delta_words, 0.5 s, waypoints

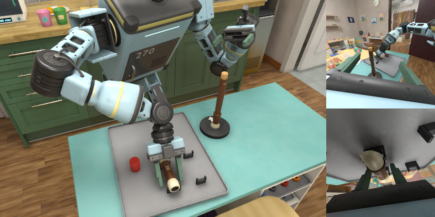R 21 643 430, 17 81 -56, 96 1 29, 54. L 250 397 856, -56 7 -83, -78 28 56, 110. Camera 669, 0 64 77, 100 0 0

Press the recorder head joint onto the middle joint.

R right 0 tipaway 0 close 54 L right 0
